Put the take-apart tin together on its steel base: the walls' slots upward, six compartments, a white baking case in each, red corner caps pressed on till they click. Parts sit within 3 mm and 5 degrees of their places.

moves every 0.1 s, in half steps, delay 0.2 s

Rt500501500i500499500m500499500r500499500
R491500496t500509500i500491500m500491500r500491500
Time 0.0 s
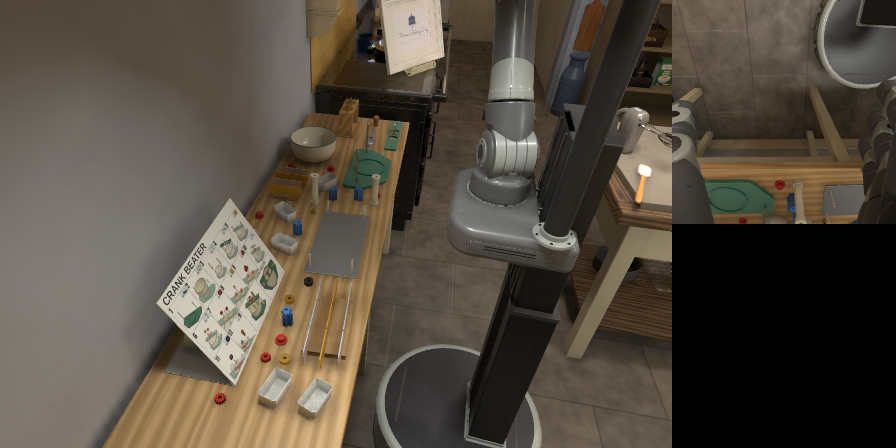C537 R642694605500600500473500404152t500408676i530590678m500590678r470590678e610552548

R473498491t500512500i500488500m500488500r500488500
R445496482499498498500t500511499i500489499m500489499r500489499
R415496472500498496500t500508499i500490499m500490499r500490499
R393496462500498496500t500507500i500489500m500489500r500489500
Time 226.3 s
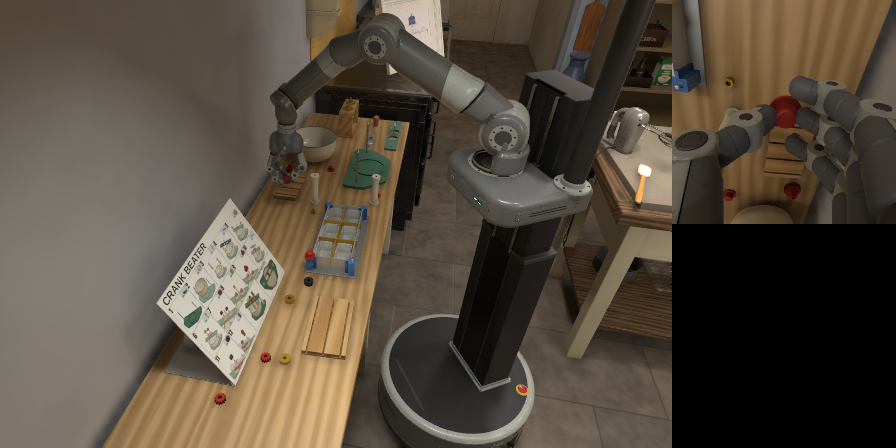C537 R470713599495600500400495507016t500482675i530513677m500521679r470512676e539579558

R608518512499486498500
R578544509501492497500
R543572504501496497500
R517576501499498498500
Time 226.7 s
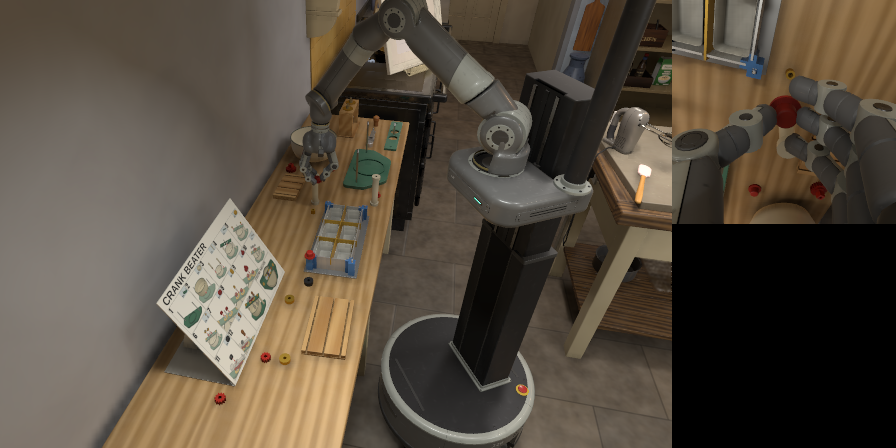C537 R495716602494600500400494496016t500482675i530513677m500521679r470512676e548572564

R507556503
R501530502
hold
hold
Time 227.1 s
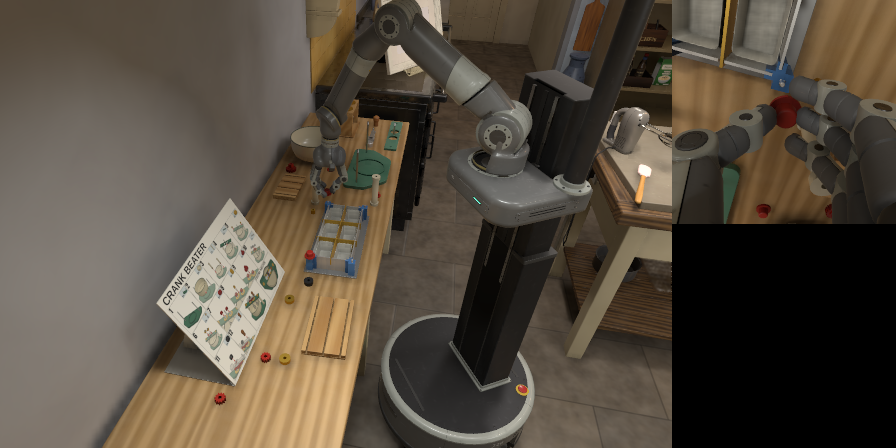C537 R499730602495600499400495495016t500482675i530513677m500521679r470512676e544579568

R502500499
hold
R501500495
R502502485
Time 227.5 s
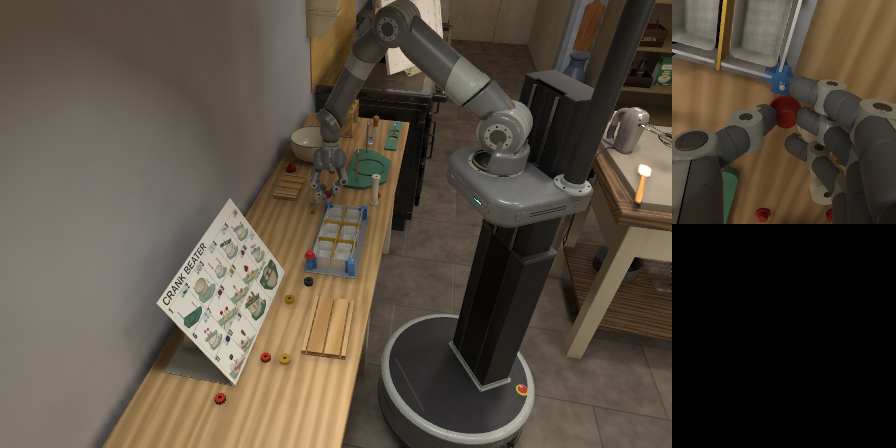C537 R499731602495600500400495495016t500482675i530513677m500521679r470512676e544579568

R504502479
R504502476
R505504481
R502508492
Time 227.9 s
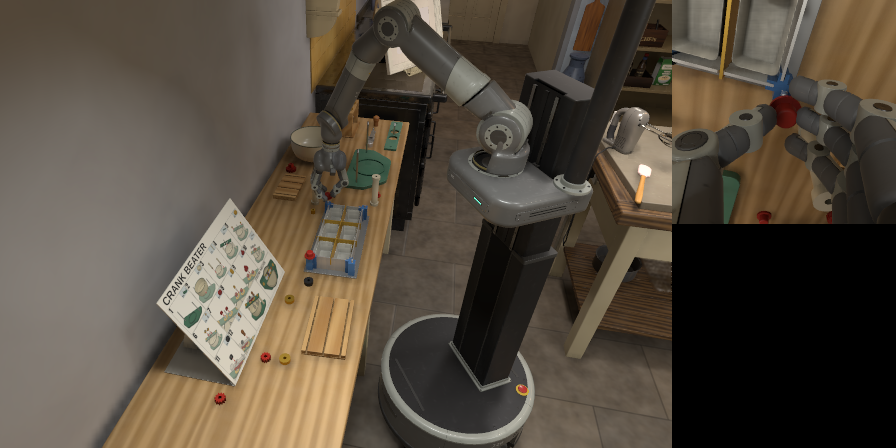C537 R499731599495600500400495495016t500482675i530513677m500521679r470512676e544578567

R500510500
R499510503
R500512500
R500514500
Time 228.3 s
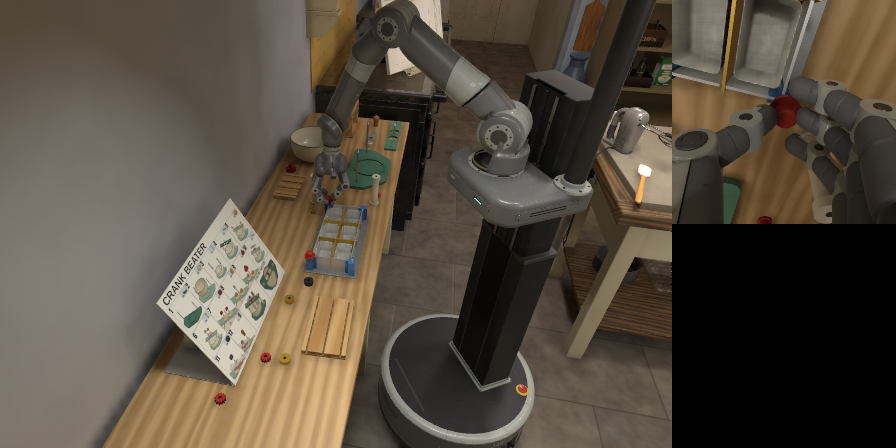C537 R500733597495600500400495495016t500482675i530513677m500521679r470512676e543579567

R500516500
R500520500
R501526502
R501530502t500510497i500499500m500490498r500499500
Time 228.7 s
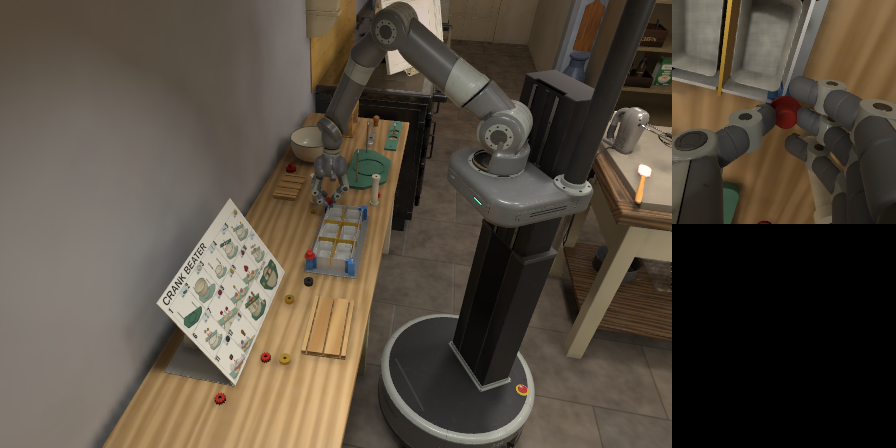C537 R500735597495600500400495495016t500481675i530513677m500521679r470512676e542581568

R503532501t500512496i500498499m500489498r500498499
Rt500514495i500497499m500489498r500497499
R501524502t500506498i500499499m500494499r500499499
R501512502t500499500i500502500m500499500r500502500
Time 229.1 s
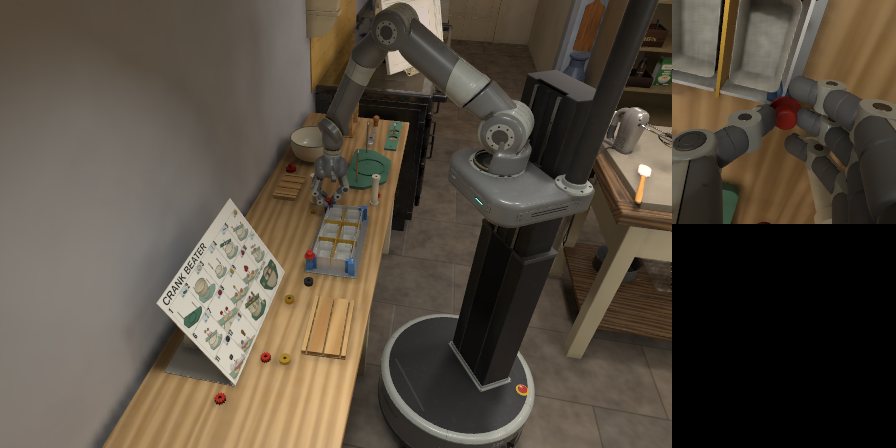C537 R500736597494600500400494495016t500482674i530512676m500521678r470511676e542581568

R500504500i500502501m500499500r500502501
R500496500i500502501r500502501
R500490500
R500488500
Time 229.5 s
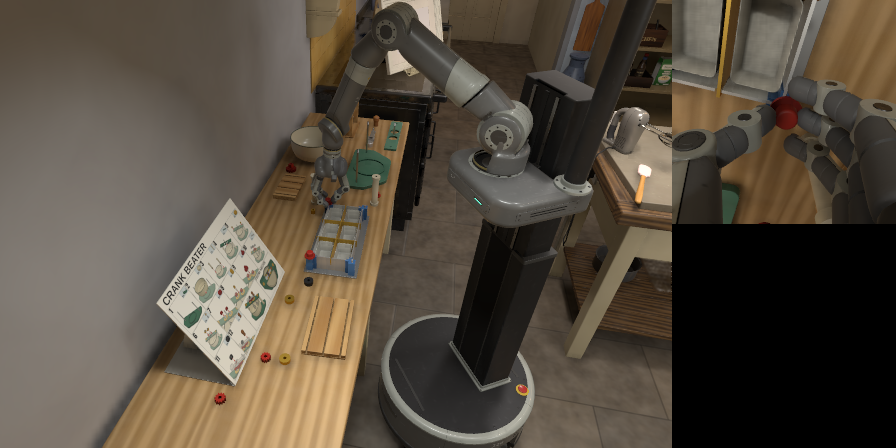C537 R500736597495600500400495495018t500480674i530513676m500522678r470512676e543581568

R500490500t500501500
hold
Rt500501500
R500500500
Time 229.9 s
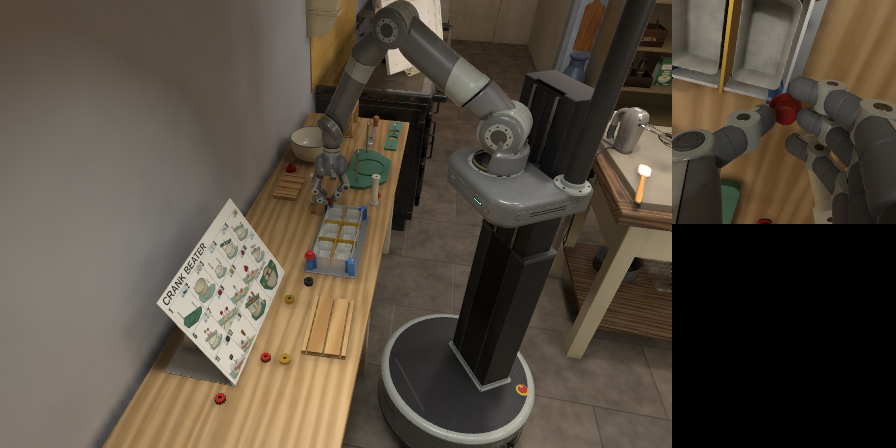C537 R500734597495600500400495495018t500480675i530513677m500521678r470513676e543579567

Ri500501500m500501500r500501500
R500490500t500491501i500512501m500508500r500512501
R500474500i500513501r500513501
R502446499500502500500t500491501i500512501m500505500r500512501
R504418502500506500500r500507501
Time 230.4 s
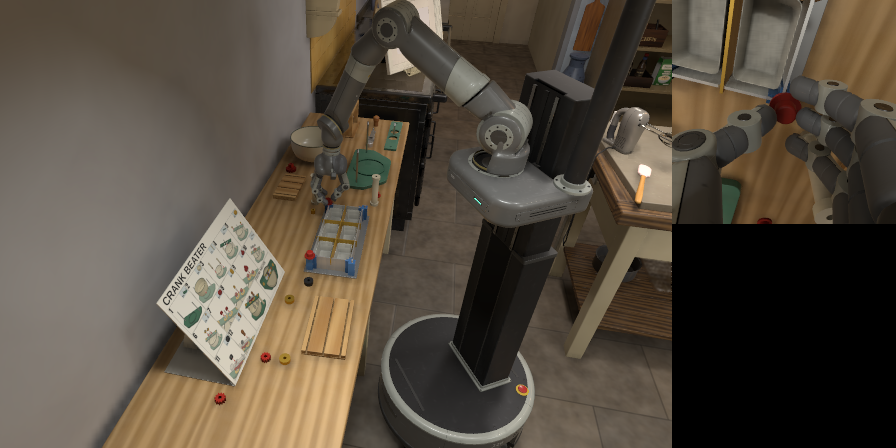C537 R500732597495600500400495495023t500478675i530518677m500525678r470518677e544578566

R514420508500526500500t500497500
R526444519499552498500
R535472526499568498500
R537490529500576500500
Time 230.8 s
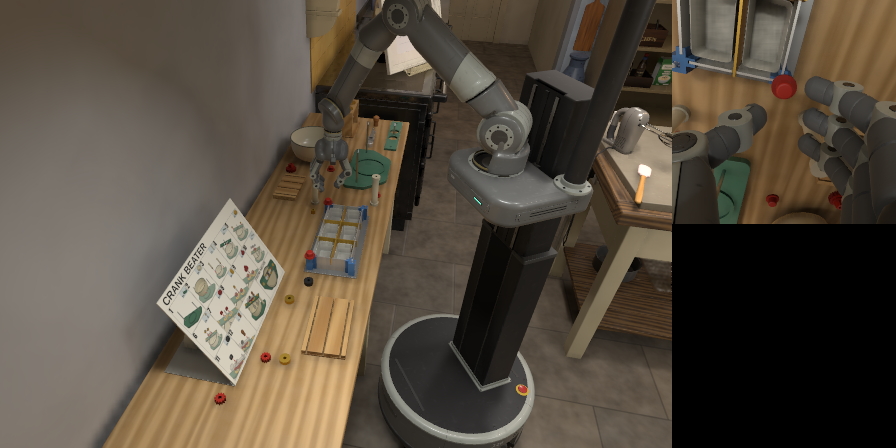C537 R501718598495600501400495504033t500472676i530527678m500528678r470527678e550569561

R540498527500578500500
R539500530500580500500
R538500528499580498500
R538500528499578498500
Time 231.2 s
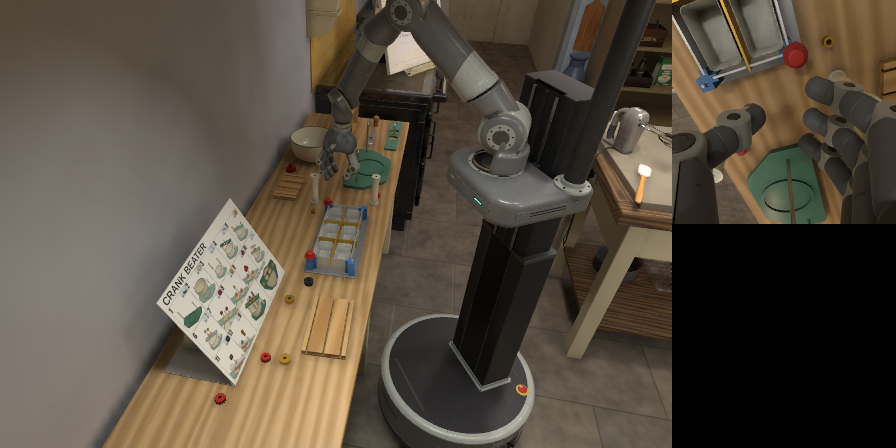C537 R510714605496600503422495563034t500471675i530527678m500528678r470527678e550566557

R540500527500578500500
R541502529502578499500
R541502529502578499500
R538500528500580500500
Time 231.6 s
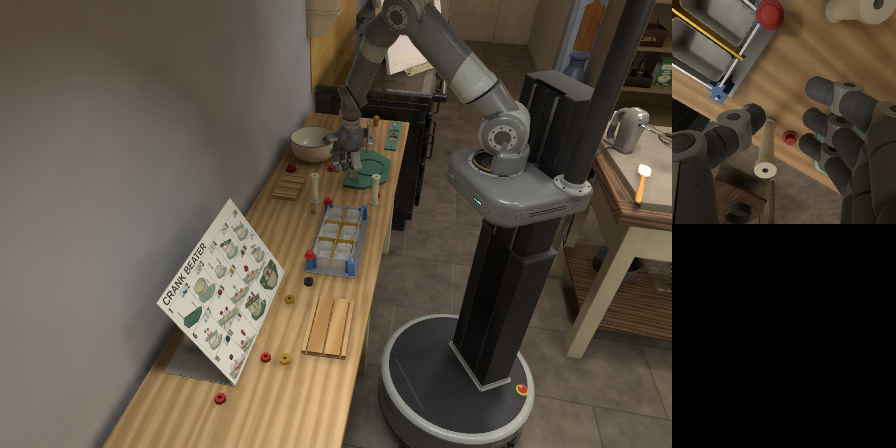C537 R519714611498600504473496596034t500471675i530527678m500528678r470527678e547567554

R539500530500580500500e478520487
R539500530500578500500
R538500528500578500500
R538500528500578500500
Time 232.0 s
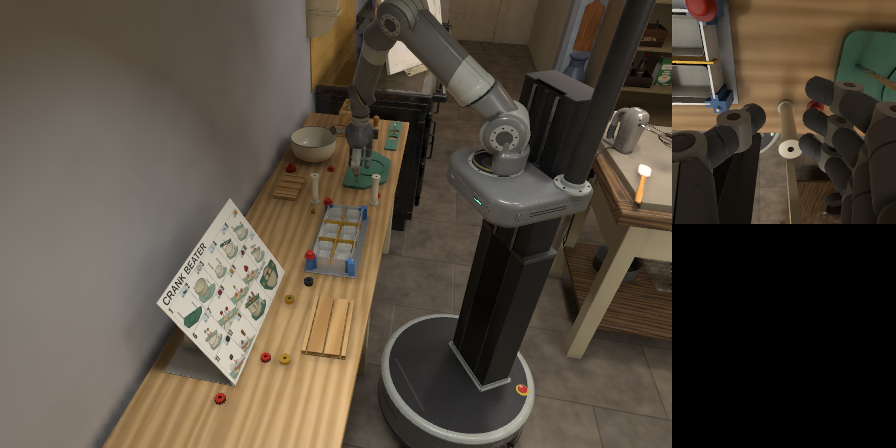C537 R528714618501600504534496594034t500471675i530527678m500528678r470527678e543571552

R539500530500578500500
R539500530499580498500
R539502530499580498500
R538506528500578500500
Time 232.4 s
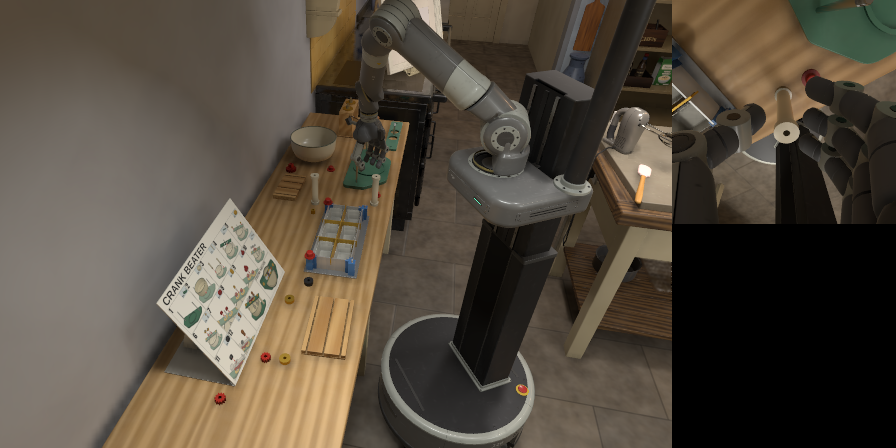C537 R537714624503600502582496557034t500471675i530527678m500528678r470527678e539577552

R533530524502566499500
R525564518502548499500
R513590511500528500500
R505604504
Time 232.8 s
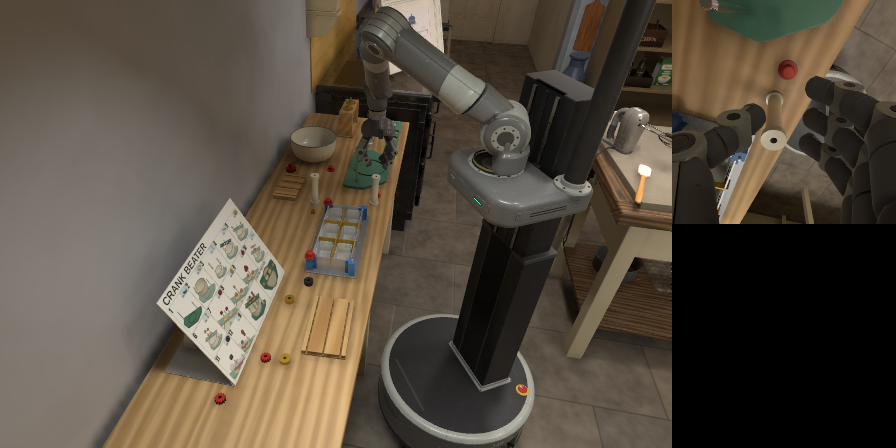C537 R545719630504600500600496507034t500471675i530527678m500528678r470527678e534587556

R503590501
R502562499
R499530498
R501510497
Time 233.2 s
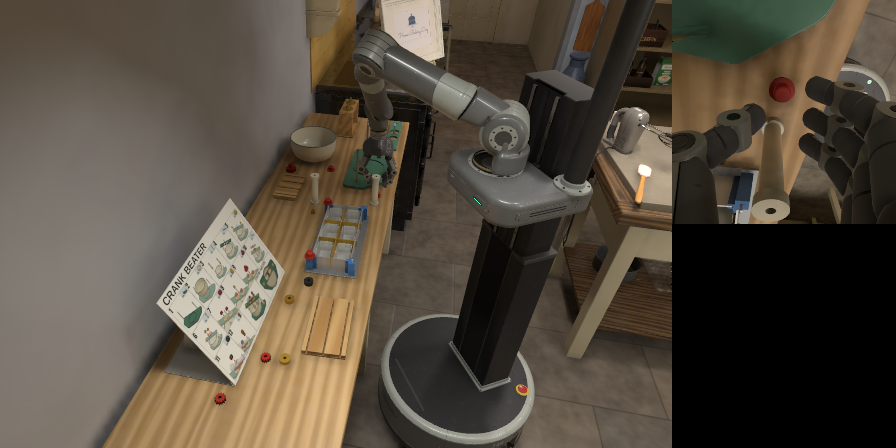C537 R546739631504600499600496498034t500471675i530527678m500528678r470527678e530600564

hold
R500500500
hold
R500510500
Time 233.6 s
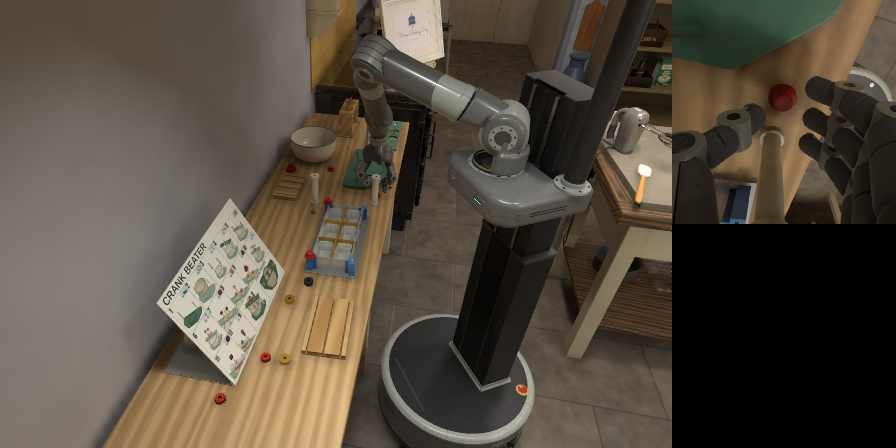C537 R546742631504600500600496499034t500471675i530527678m500528678r470527678e530601564

R500528500
R500538500
R498538501
R499526498
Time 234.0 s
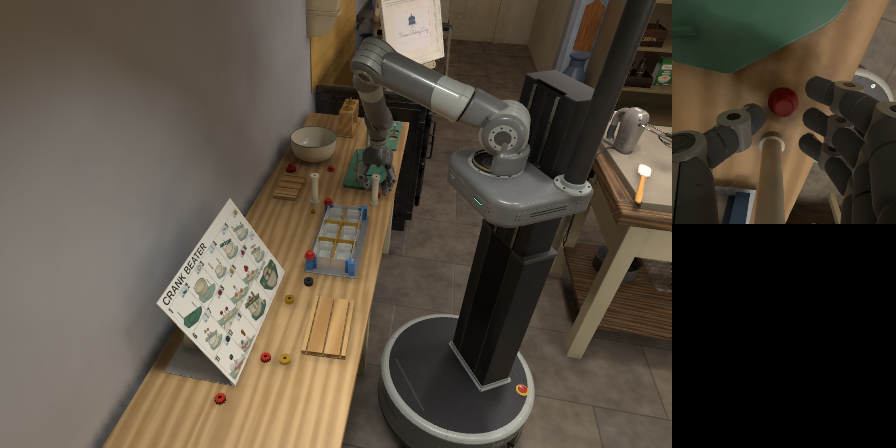C537 R546747631504600500600496499034t500471675i530527678m500528678r470527678e530605566

R502512499
R500502500
Rt500499501m500499500r500499500
R500502500t500508501i500492500m500491500r500491500
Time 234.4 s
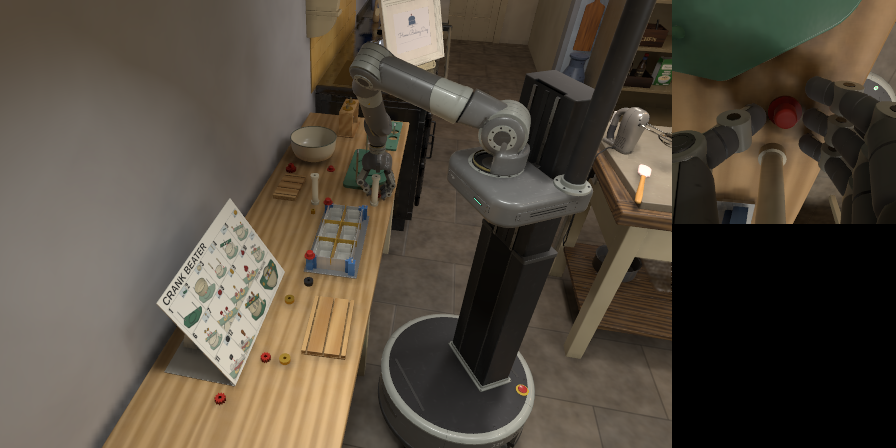C537 R546750631504600500600496499033t500471675i530527678m500528678r470527678e530607567

Rt500507501i500493500m500492500r500493500
Rt500505498i500497499m500497499r500497499
Rt500515495i500493498m500493498r500493498
Rt500522491i500489496m500489496r500489496
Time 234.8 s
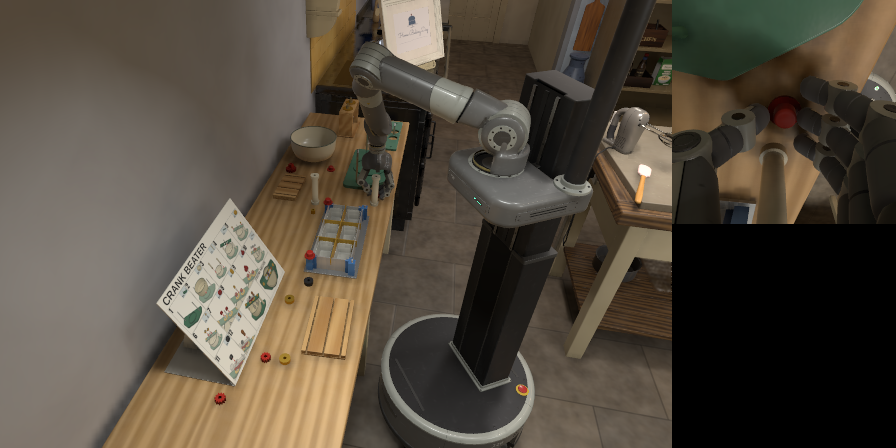C537 R545750631504600500600496499022t500476676i530521678m500521678r470521678e530607567

Rt500521492i500488497m500488497r500488497
Rt500516494m500486496
Rm500482494r500495499
Rt500513495i500497500m500480494
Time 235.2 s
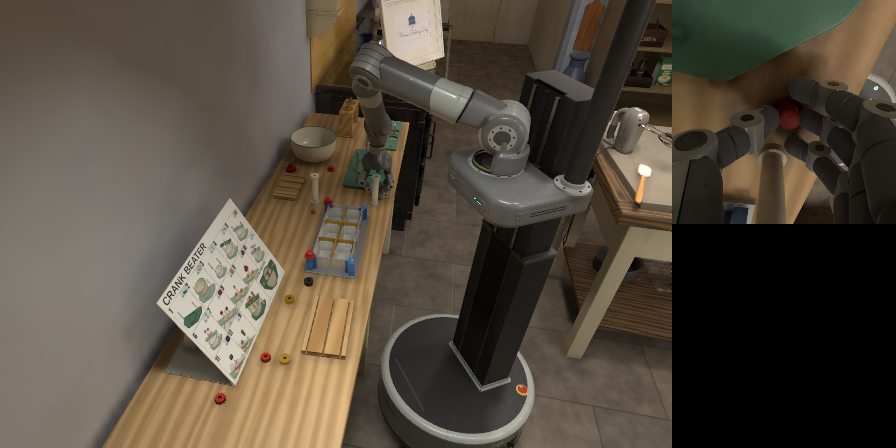C537 R546750631504600500600496499015t500485673i530510674m500524678r470510674e529607567

hold
hold
R500492500t500512495
R500476500t500511496i500501501r500500501
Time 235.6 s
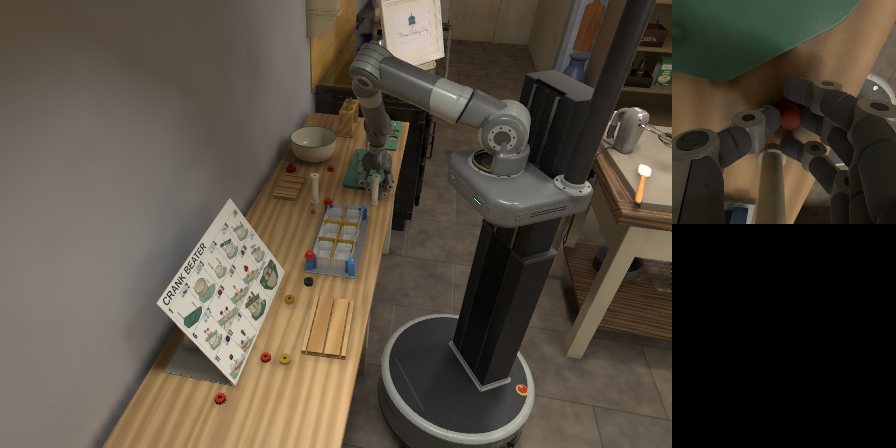C537 R546750631504600500600496499015t500485673i530508674m500524679r470507674e529607567

R500446500t500509497m500481494r500501501
R499414498t500508497m500482495
R499392498t500508498i500502501m500485496r500502501
R501382497t500506498m500487496
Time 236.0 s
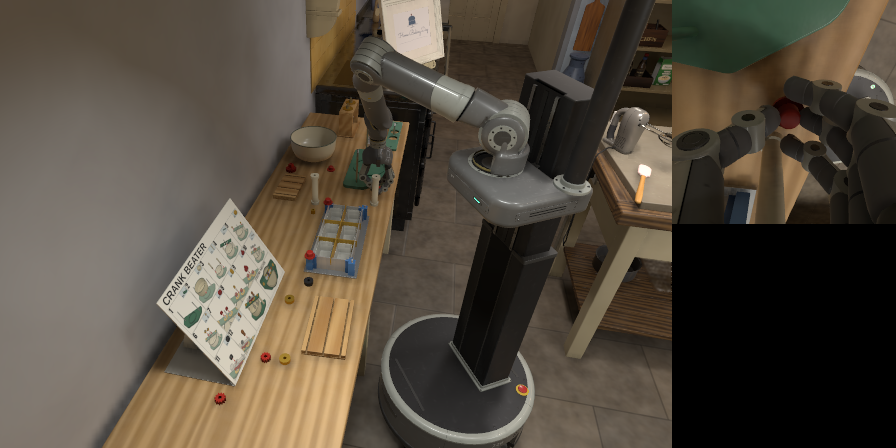C537 R545739631504600500600496499016t500484674i530509675m500523679r470508675e531599563

R497394483t500505498i500503501r500503501
R489418462499498498500t500504499i500503501m500488496r500503501
R479450431499496498500t500502499i500503501m500489496r500503501
R469478399499494498500i500503501m500490497r500503501
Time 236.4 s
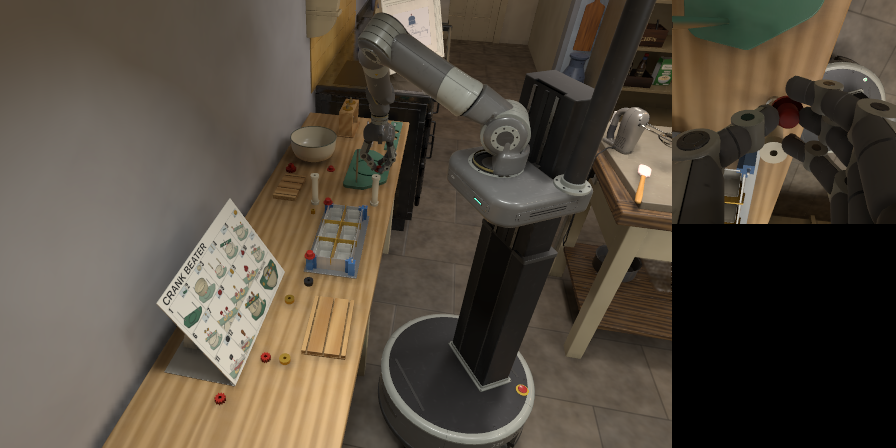C537 R545718628504600500600496499016t500483675i530510676m500523679r470510676e534586555

R464494384499492498500m500489497
R464500379500492500500
R467508389500494500500t500506498i500499500m500489496r500499500
R471520403499494498500t500507498m500489496
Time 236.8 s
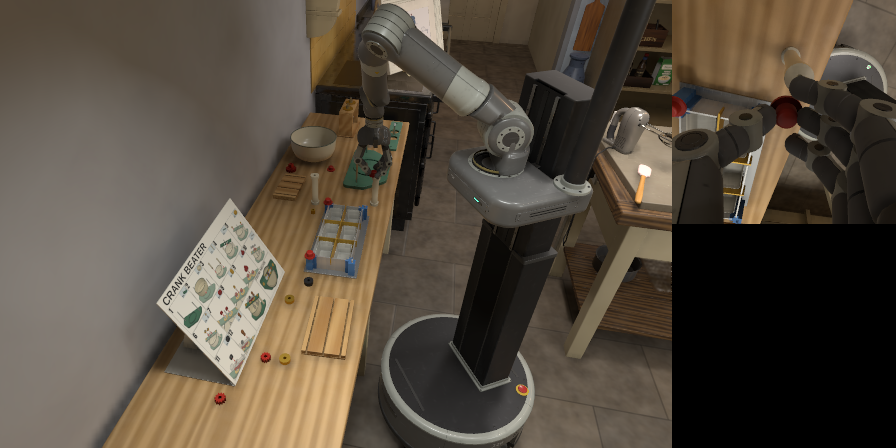C537 R537713603504600501600496505017t500481675i530513677m500521679r470513677e536575532

R478546429t500508497m500488496
R488574461497498499500
R496574486
R498554497t500507498m500489496
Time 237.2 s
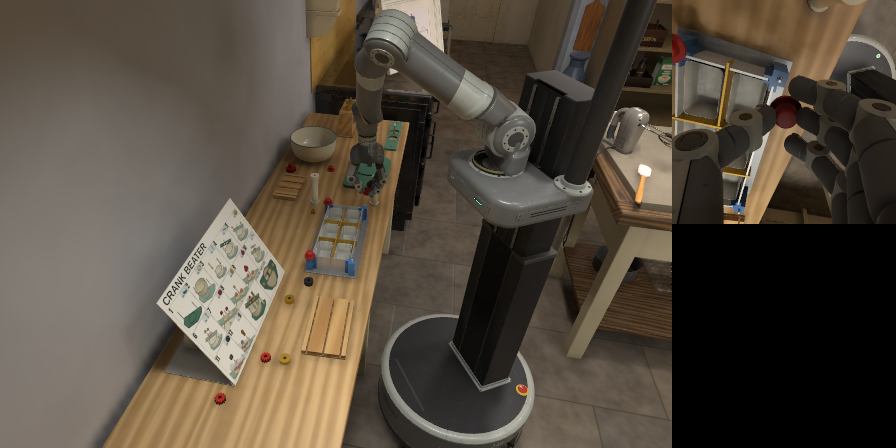C537 R532723587505600501600495508016t500481675i530512677m500521679r470512676e533579523

R499528498
R502510499501500502500t500506498
hold
Ri500501500m500490497r500501500
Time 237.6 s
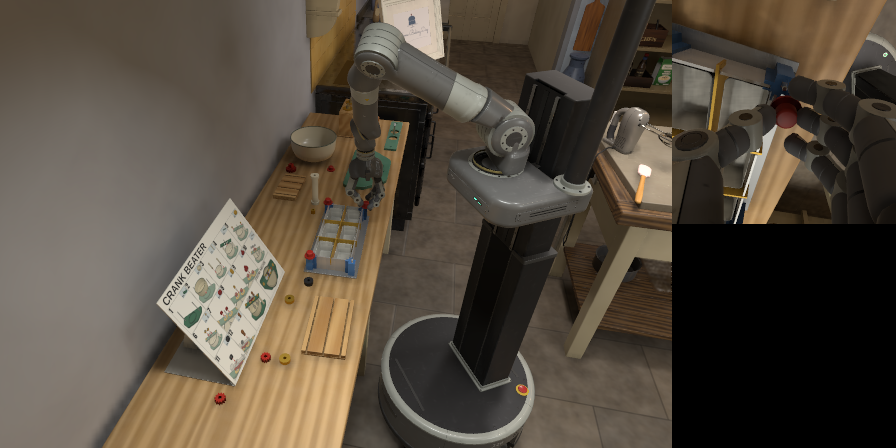C537 R532731586505600500600495508016t500481676i530512677m500521679r470512676e530584525

Rt500505498
R499500505
R498502515
R497504523
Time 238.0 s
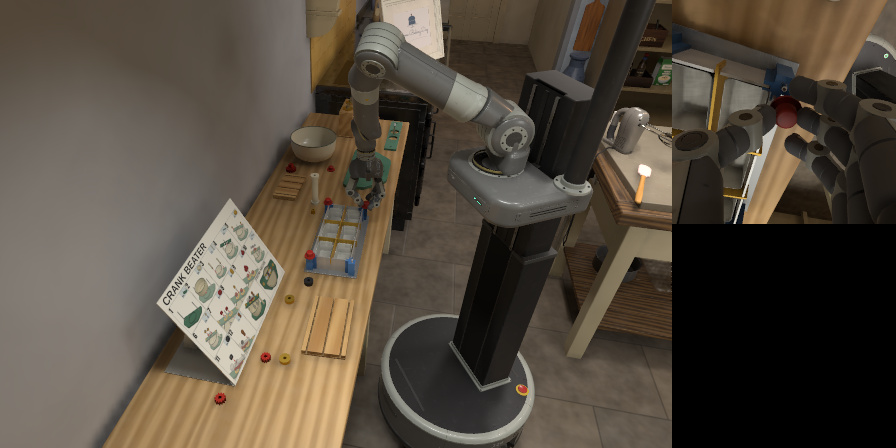C537 R532731587504600500600496508017t500481676i530513677m500521679r470512676e530584526

R496504524t500507498i500499500m500489496r500499500
R496504516
R500506507m500488496
R500508500
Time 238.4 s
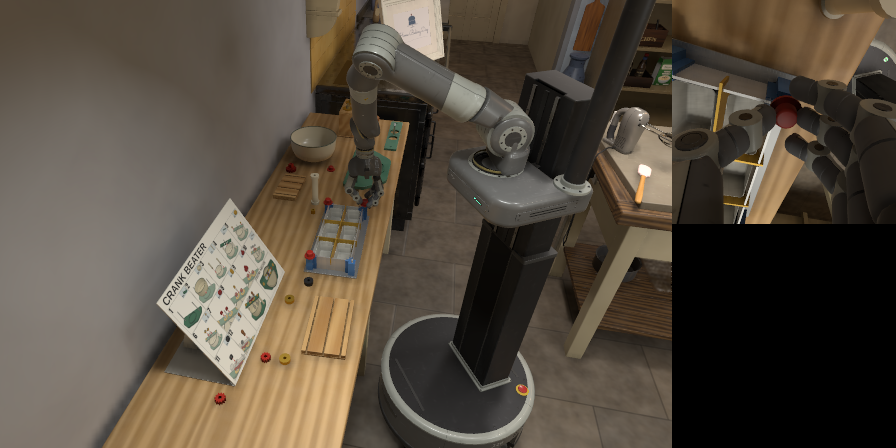C537 R531732591504600500600496508016t500481676i530513677m500521679r470512676e529586529

R500510500t500506498m500490497
R500512500t500505498i500501500r500501500
R500514500
R500516500t500504499
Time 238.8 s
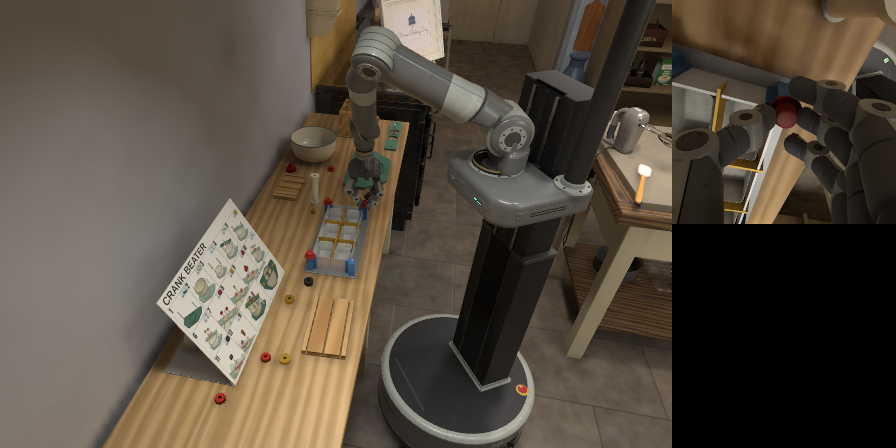C537 R531734591504600500600496508017t500481676i530512677m500521679r470512676e528587530

R500520500m500491497
R500526500t500505498m500490497
R500530500t500508497i500499500m500491498r500499500
R501532502t500510497i500498500m500489498r500498500
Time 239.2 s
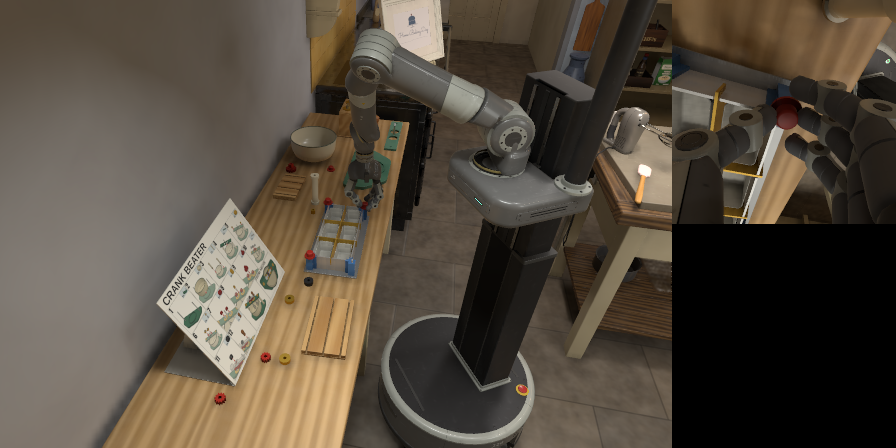C537 R531736591504600501600496508017t500482675i530513677m500522678r470513676e527589531

Rt500512496i500496499m500487498r500496499
R503524501t500505498i500499499m500494499r500499499
R503512501t500499500i500502500m500499500r500502500
R503502501
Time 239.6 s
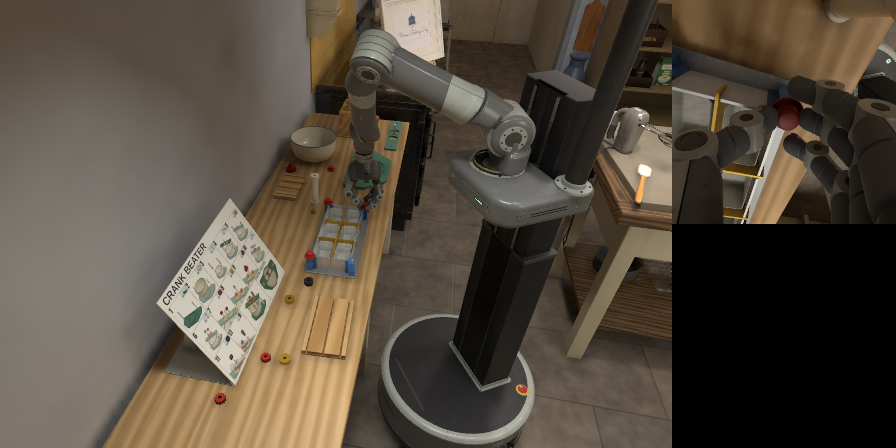C537 R531736591504600501600496507016t500483674i530510676m500523677r470510676e527589531

R503494501
R503490501m500499500
R501486502m500499500
R500490500
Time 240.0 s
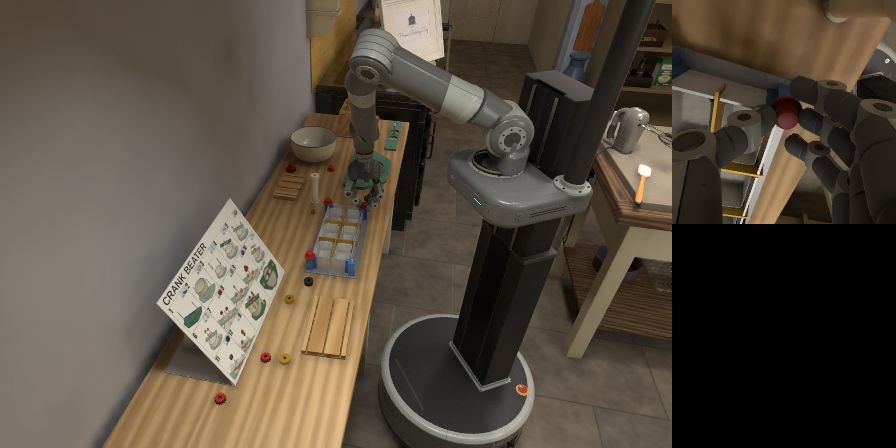C537 R531735591504600500600496508019t500480674i530513676m500523678r470513676e528588530

Rt500502500m500499500
Rt500501500m500497500
Rm500496500
Rt500499500i500501500m500497500r500501500
R500490500t500490501i500512501m500507500r500512501
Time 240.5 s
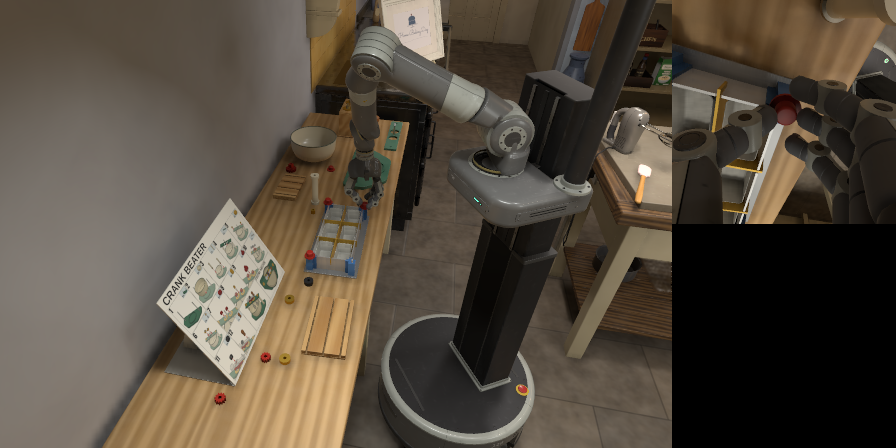C537 R531734591504600500600496508016t500482674i530513676m500521678r470513676e528587530

R498474501t500487501i500513501m500509500r500513501
R491450508t500490501i500512501m500508500r500512501
R476428519i500506501m500503500r500507501
R454426540
